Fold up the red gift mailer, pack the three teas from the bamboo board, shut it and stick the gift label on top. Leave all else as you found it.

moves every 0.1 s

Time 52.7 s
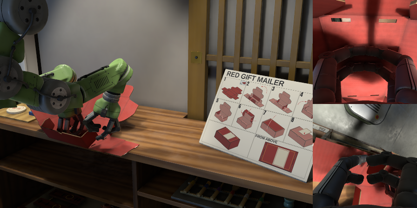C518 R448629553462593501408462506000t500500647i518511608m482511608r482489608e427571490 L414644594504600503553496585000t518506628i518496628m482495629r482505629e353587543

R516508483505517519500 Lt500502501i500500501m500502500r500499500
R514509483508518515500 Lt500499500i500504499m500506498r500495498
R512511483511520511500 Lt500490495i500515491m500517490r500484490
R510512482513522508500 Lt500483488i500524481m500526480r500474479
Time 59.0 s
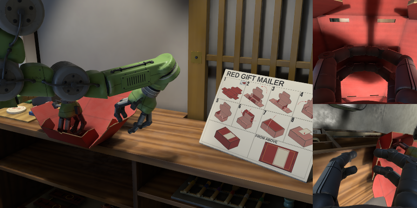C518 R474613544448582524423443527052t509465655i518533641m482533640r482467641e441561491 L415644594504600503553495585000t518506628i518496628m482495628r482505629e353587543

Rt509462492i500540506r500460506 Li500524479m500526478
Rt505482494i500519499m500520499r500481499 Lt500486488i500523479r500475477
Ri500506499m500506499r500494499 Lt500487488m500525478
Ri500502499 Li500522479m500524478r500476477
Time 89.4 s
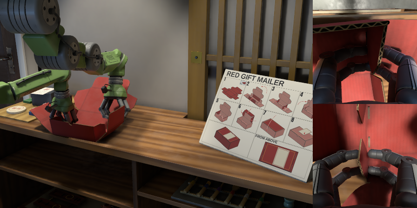C518 R455633605495594466410510542011t518486631i518512631m482513631r482487631e439556553 L402642611494598517415487550000t519512632i518497628m482497628r482507629e350585547

Rt500504500i500495500m500495500r500505500 Li498520481
Rt500504500i500495500m500495500r500505500 Lt499489495i498520481
Rt500504500i500495500m500499500r500505500 Li498520481
Rt500499500i500495500r500505500 Li498520481
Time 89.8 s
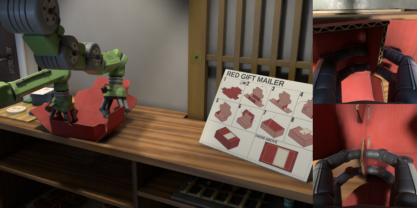C518 R455633605495594466410510542001t518490631i518507631m482510631r482493631e439556553 L402642611494598517415487550000t518512632i518497628m482497628r482507629e350585547

Rt500503497i500495496m500492495r500506496 Li498520481
Rt500508494i500489492m500485491r500511492 Li498520481
Rt500512492i500485488m500481487r500516488 Li498520481
Rt500510493 Li498520481
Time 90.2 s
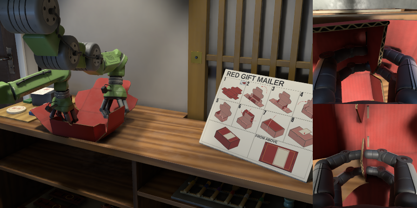C518 R455633605495594466410510542000t518491629i518506630m482508630r482493630e439556553 L402642611494598517415487550000t518512632i518497628m482497628r482507629e350585547

R500499499t500509494 Li498520481
R500499499m500483488r500516488 Li498520481
Li498520481
Li498520481
R499499499 Li498520481
Li498520480
Li498520480
R499499498 Li498520480
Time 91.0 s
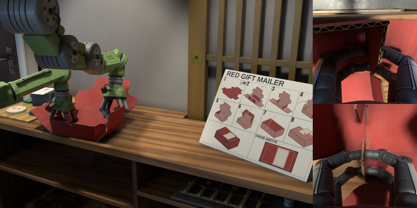C518 R455633606495594466410510542000t518491629i518506630m482508630r482493630e439556554 L402642611494598517414487550000t518512632i518497628m482497628r482507629e350585547

Li498520481
R499499499 Li498520481
Li498520481
Li498520480
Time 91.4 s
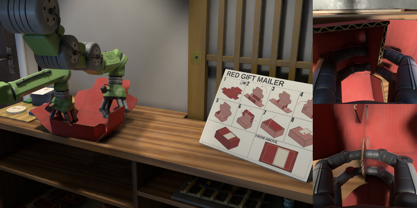C518 R455633606495594467410510542000t518491629i518506630m482508630r482493630e439556554 L402642611494598517415487550000t518512632i518497628m482497628r482507629e350585547

Li498520480
Li498520480
Rt500508495 Li497520480
R500499497 Li497520480
R500498497 Li497520480
R500498497 Li497520480
Li497520480
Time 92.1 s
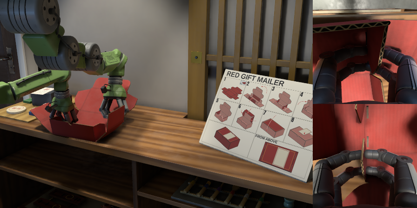C518 R455633605495594467410510542000t518491629i518506630m482508630r482493630e439556553 L402642611494598517415487550000t518512632i518497628m482497628r482507629e350585547

Li497520480
Li497520480
Lt500493497i498513489m500511493r500487492
L499499500t500499499i500503498m500502499r500497499
L498499500t500501500i500499500m500499500r500501500
L498500500t500502500i500499500m500499500
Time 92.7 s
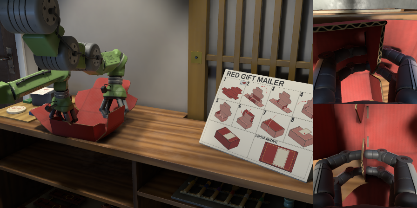C518 R455633605495594467410510542000t518491629i518506630m482508630r482493630e439556553 L402641611494598517415487550001t518513632i518496628m482495628r482508631e350585547

L498500500t500502500i500498500m500498500r500501499
L498500500t500503500i500497500m500498500r500502499
L498498499t500504500i500496500m500497500r500503499
L498495499t500509499i500488501m500489501r500509500
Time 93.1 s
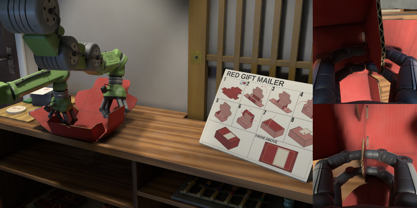C518 R455633605495594467410510542000t518491629i518506630m482508630r482493630e439556553 L401641611494598517415487550008t518517632i518493628m482493628r482511630e349585547

R499500498501500499500t501507496r500517487 L499489498t500514500i500483502m500483502r500514501
R498500497503499498500 L500480496t500510500i500485502m500485502r500513501
R497500495507499496500 L500472496500499500500t500503500i500490501m500490501
R496500492513498494500 L498470496500497500500t500498499
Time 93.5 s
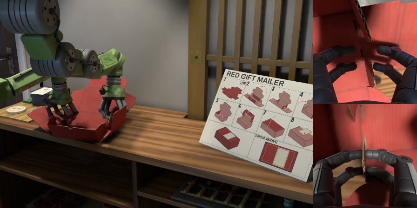C518 R454633605499597474410510542000t519492629i518506630m482507630r482493630e437560548 L401632610495598517414487549035t518527632i518476630m482476630r482524631e349583546

R495501489517498492500 L494469498500496500500
R494502488518498491500e484539452 L490470500500494501500
R494503488518498491500 L490475502500494501500
R494505490518498491500 L494487502
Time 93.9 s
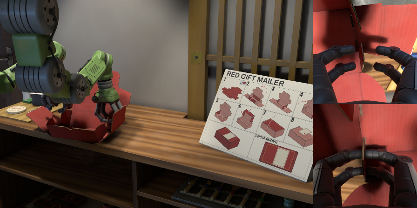C518 R452633601512599501410510543000t519492629i518506629m482507630r482492630e430576528 L397621610493598517411486543034t518525631i518475630m482475630r482525631e349579547

R495506490518498491500
R495508490518497491500
R495510490518497491500
R495511490518498491500
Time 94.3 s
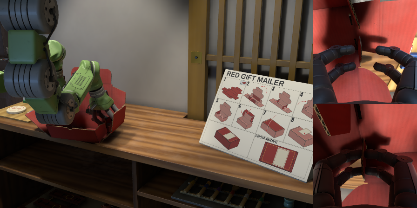C518 R451635599523593529410510543000t519491629i518506629m482506629r482492629e425586508 L397621610493598516411486543034t518525631i518475630m482475630r482525631e349579547

R495511492515498492500
R496508495508498495500
hold
hold
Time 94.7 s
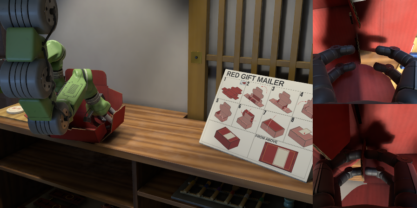C518 R450636597528588539410510543000t519491629i518506629m482506629r482491629e423590497 L397621610493598516411486543034t518525631i518475630m482475630r482525631e349579547

hold
R499505499t499506497i500486491m500487491r500517489 L498506490501495500500
Rt499505498i500488493m500489493r500515491 L497514482501492500500t500497499i500502500m500502500r500497500
Rt499503499i500490494m500491495r500514493 L496520484500493500500t500496499r500497499
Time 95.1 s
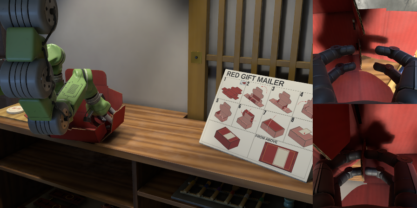C518 R450636597528588539410510542000t518491630i518506629m482506629r482491629e423590497 L396625606491598517408486536032t518524630i518476630m482476630r482524631e347580545

Rt500503499i500491495m500492495r500512493 L498523491500496500500t500494498i500505498m500506498r500494498
Rt500502499i500492495m500493496r500512494 L499525497500498500500t500501500i500501500m500501500r500499500
Rm500494496r500511494 L500524500t500499500i500503499m500503499r500497499
Ri500493496m500494497 L500515500t500501501i500501501m500501501r500499501
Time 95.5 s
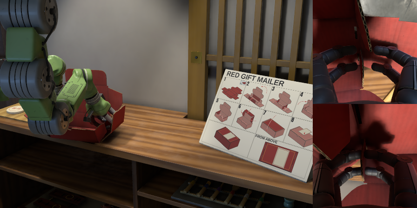C518 R450636597528588539410510542000t518490630i518506629m482506629r482491629e423590497 L396635605490598516407486533026t518522630i518479629m482479630r482521630e346583543

Ri500494496m500495497 Lt500496501i500504501m500504501r500496501
Ri500494497m500495498r500510495 Lt500496500m500504501r500496501
Lt500496500i500504500m500504500r500495500
Lt500497500i500505500m500505500r500495500
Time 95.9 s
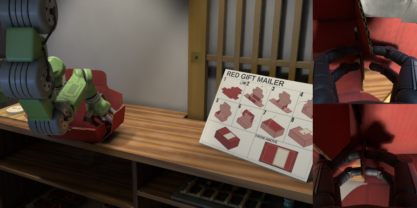C518 R450636597528588539410510542000t518490630i518506629m482506629r482491629e423590497 L396635605491598516407486533018t518517630i518483630m482483630r482516630e346583543

Rt500502500 Lt500497500m500505500r500495500
Lt500497500i500504500m500505500r500495500
Ri500494497m500496498 Lt500496500i500505500m500505500r500495500
Rt500502499 Lt500496500m500505500r500495500
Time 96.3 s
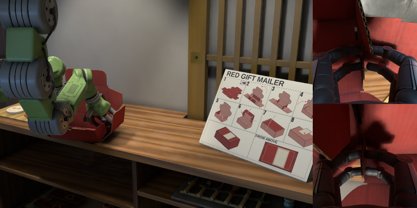C518 R450636597528588539410510542000t518490630i518506629m482506629r482491629e423590497 L396635605491598516407486533009t518513631i518488630m482488631r482510631e346583543

Lt500496500i500505500m500499500r500495500
Lt500496500i500505500r500495500
Lt500496500i500505500
Lt500498500i500502500
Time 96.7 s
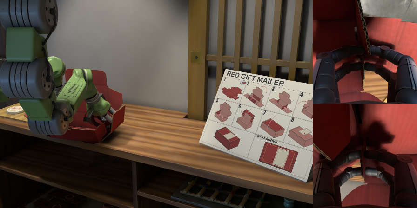C518 R450636597528588539410510542000t518490630i518506629m482506629r482491629e423590497 L396635605491598516407486533002t518510631i518492631m482487631r482505631e346583543

Rm500496499 Lt500499498i500503498m500504498r500498498
Lt500497497i500506496m500508497r500495497
Lt500495496i500508494m500509495r500493495
Li500508495m500508496
hold
Rr500509496 Lr500494496
L500499499
Rt500503498
hold
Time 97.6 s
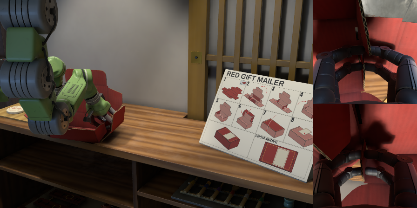C518 R450636597528588539410510542000t518490630i518506629m482507629r482491629e423590497 L396635605491598516407486533001t518510630i518493630m482489630r482505630e346583543

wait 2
L500500499
L501500499
hold
L500499500
L500499505500503500500
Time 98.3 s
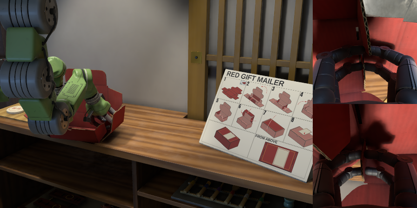C518 R450636597528588539410510542000t518490630i518506629m482507629r482491629e423590497 L397636604491598516407486533001t518509630i518493630m482489630r482505630e346583543

L501499509500505500500
L501499511500506500500
L500500511500506500500
L501499511501506500500
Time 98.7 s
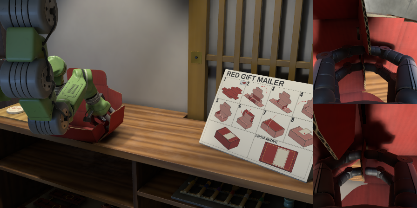C518 R450636597528588539410510542000t518490630i518506629m482507629r482491629e423590497 L397635609493598516410487541001t518509630i518493630m482489630r482505630e347583545

Rt500502499i500496498m500497499r500507497 L501500511501506500500
R499504499t500501499i500498499m500499499r500503499 L501502508
R499503498t500499500i500501500m500501500r500499500 L500505503500502500500
R499502498t500498500i500501500 L500508500
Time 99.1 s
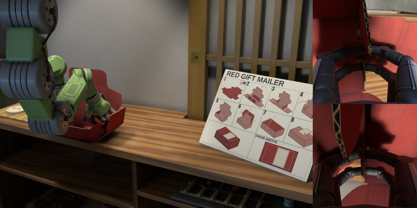C518 R450636597528588539410510542001t518490630i518507629m482507629r482491629e423590497 L398636613494598517412487546000t518509630i518493629m482490629r482505629e348583547

R499500498t500499500 L501510500m500506498
R499497499t500499500m500501500 L500512500500500501500
R499493498t500496500i500504500m500504500r500496500 L500512500
R495482493t500490500i500512500m500511500r500489500 L499512499
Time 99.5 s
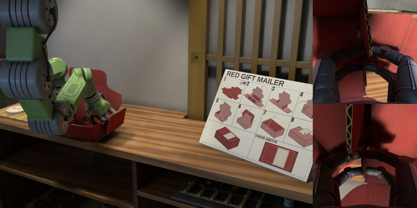C518 R450635597528588539410510542005t518488630i518508629m482509629r482489629e423590497 L399639614494598517412486546000t518510630i518493629m482490629r482505629e349584547

R492470488500500501500t500490500i500513501m500513501r500487500 L499511499
R495464485500501505500i500510501r500492501 L499509498
R502463485499502511500t500501500i500502501m500502501r500500501
R514464485499502518500t500497501i500505501m500505501r500497501
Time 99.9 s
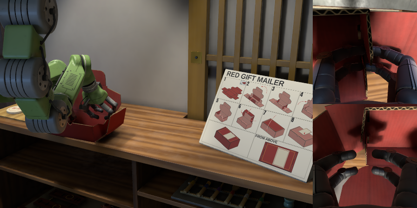C518 R448621591522590538410503543026t518479630i518520630m482520630r482479630e423587494 L399640614494598518412487546000t518510630i518494628m482490629r482505629e349584548

R526468484499502522500t500493500i500508500m500508500r500493500
R539481482501501522500r500493500
R548494480504500520500t501500500i500501500m500501500r500499500
R548504481505500517500t500497500i500504500m500503500r500497500 Li500506498r500494498
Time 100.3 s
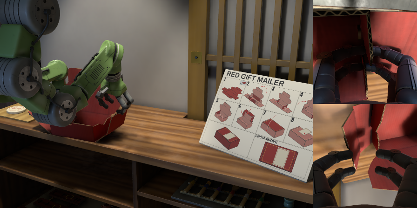C518 R462613584493591540414474544038t518473630i518527630m482527630r482473630e429582497 L399640614494598518412487546000t518510630i518494628m482490629r482505629e349584548

R542512485505500515500m500503500r500497500
R528523493505500512500
R515530499505500510500
R505521501
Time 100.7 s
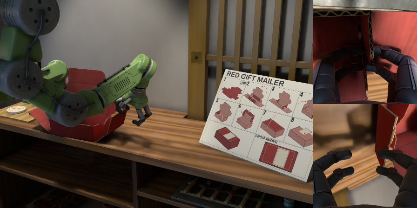C518 R475621580475585547421454541044t518470630i518530630m482530630r482471631e436583499 L399640614494598518412486546000t518510630i518494629m482490629r482506629e349584548

R501508500501501501500
hold
hold
R504501499500499500500e503493502 L498504498501500500500t500493495i500508496m500507497r500491496e497495497
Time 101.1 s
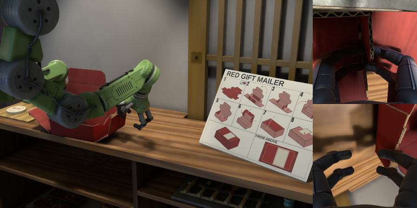C518 R476623580474584548422453541044t518470630i518530630m482530630r482470631e436584499 L399640614494598518412486546000t518510630i518494629m482490629r482506629e349584548

R510503498501498502500e508492504 L498502498503500499500t500489492i500514492m500514493r500485491e495496494
R512504498501498502500e510496505 L499501498504500498500t500486489i500518488m500518489r500481487e494500493
R509506498501498501500 L500500498504500498500m500519488
R504507499 L500499498504501498500
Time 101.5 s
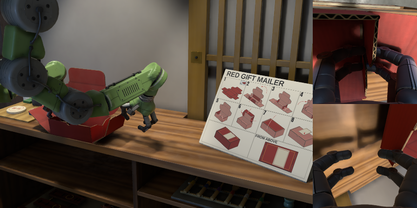C518 R480625580471582548422450538044t518470630i518530630m482530630r482470631e439582500 L399640614497597522412487545000t518509629i518494628m482490630r482505629e347584545

R498509500 L499498499504501499500i500517489r500481487
R497506500 L499498499503500499500
hold
hold
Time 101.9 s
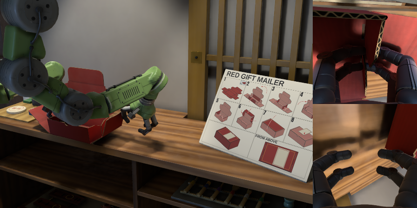C518 R480628580471582548422450537044t518470630i518530630m482530630r482470631e439582500 L399639614499597525411487545000t518509629i518494628m482490630r482505630e346584544

hold
R499500500
R498500499t500503500i500497500m500497500r500503500
R493502495500502500500t500504499i500497499m500497499r500503499 L499500499503500500500
R487505492500504500500t500507498i500492497m500492497r500508497 L499500499505500499500
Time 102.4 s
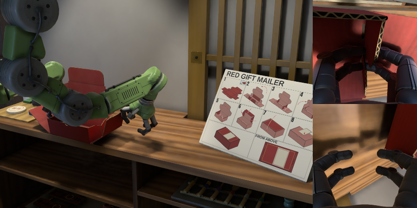C518 R479629579471583549422450538040t518473630i518528630m482528630r482472630e438583499 L399640614499597526411487545000t518509629i518494628m482490630r482505630e345584543

R483507492500505500500t501500500i500499500m500499500r500501500 L499500499505500498500
R482506494500504500500t500502500i500495499m500495499r500505499 L499500499505500498500i500517491m500519487r500481486
R482504500t500497502i500502502m500502502r500497502 L499500500505500498500
R482501507500501499500t500495501i500505501m500505501r500495501 L499500500505500498500
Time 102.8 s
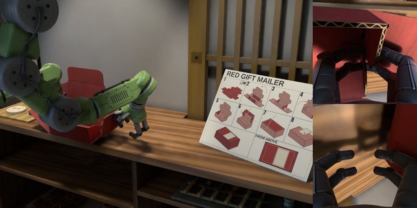C518 R471631577474583550424450543033t518475630i518524629m482524629r482476629e431585494 L399639614502595532411487544000t518509629i518494628m482490630r482505630e343585541

R481495510498500496500r500494501
R480489511496500493500t500499500i500503500m500503500r500498500
R479485511494500490500t500497500i500504500m500504500r500496500
R478486511494500489500
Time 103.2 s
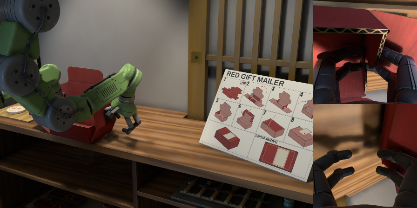C518 R464628582483587545420461545043t518470631i518529630m482529630r482471630e428584493 L399639614503594534411487544000t518509629i518494628m482490630r482505630e342586540

R479489511494500489500i500504501
R479491511494500489500i500503501
R479493511494500490500i500503501
R481495510495500491500
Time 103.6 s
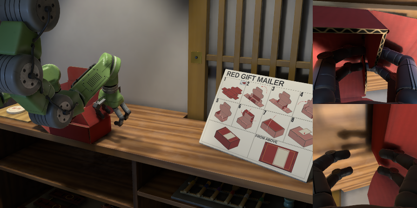C518 R455624587498593537415478548049t518468631i518532631m482532630r482468630e426583495 L399639614503594534411487543000t518509629i518494628m482490630r482505630e342586540

R488497506497500494500
Li499516491r499480485
hold
hold
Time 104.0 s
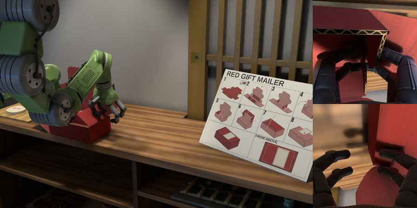C518 R452623588502594535414484549049t518468631i518532631m482532630r482468630e425582496 L399639614503594533411487543000t518509629i518494628m482490630r482505630e342586540

R490501505497500496500
R481502509494500491500i500501500
R479505511493500488500
R481509510494500487500 L500500500500500501500
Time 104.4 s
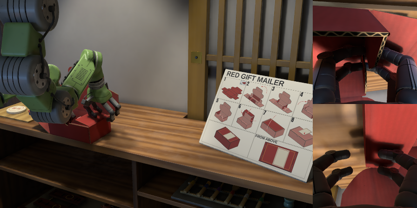C518 R447624591512595528413497549046t518468631i518530629m482532630r482468630e425582500 L399639614503594533411487543000t518509629i518494628m482490630r482505630e342586540

R488514506496500487500i500504502 L500500499499500501500
R495518502498499487500t500503500i500500502m500497500r500503500 L500499499499501501500
R501517500503499490500t500502501i500498501 L500499499499501502500
R505515498508499494500t500505499i500491498m500491497r500509497 L500499499498500502500
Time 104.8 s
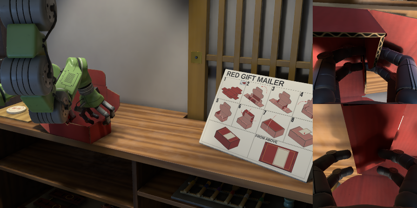C518 R444630593528592526414513549045t518470631i518530630m482530630r482470630e423584501 L399640614501595530411487544000t518509629i518494629m482490630r482505630e343585541

R506513497510499496500t500510496i500484495m500484494r500516494 L500500499498500502500t501487490i499516492m499519486r499480484
R506512498510499497500t500506497i500490497m500491497r500509497 L500500499498500502500
R504509498509499498500t500502500i500496500m500498501r500502501 Li499516490m499520486r499480484
R503507499508499499500i500499502r500500502
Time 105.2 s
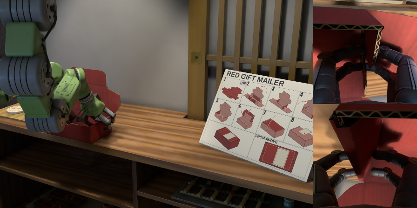C518 R447635593532587538414510549028t518477628i518520627m482519627r482480627e422587493 L399640614500596527411488544000t519509630i518494629m482490630r482505630e345585543

R503507499506499499500t500502501i500497502m500499502r500503501
R503506499506499499500t500505500i500494500m500496500r500505500
R503506498506500499500t500506499i500492499m500494499r500506499
R503506498506500499500t500505499i500491498m500494498r500506498 L499499500501500501500
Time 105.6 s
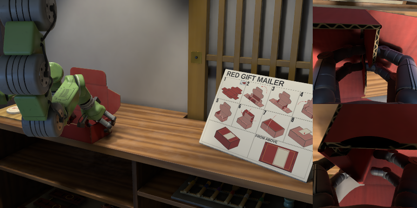C518 R447637594532583546413506550026t518481629i518522629m482517628r482482629e422588488 L399640614500596527411488545000t519509630i518494629m482490630r482504630e345585543

R503506498t500503499i500490498r500506498
Ri500489497m500496498r500507497
Rt500503499i500488497
R503504498i500487497m500496499r500508497
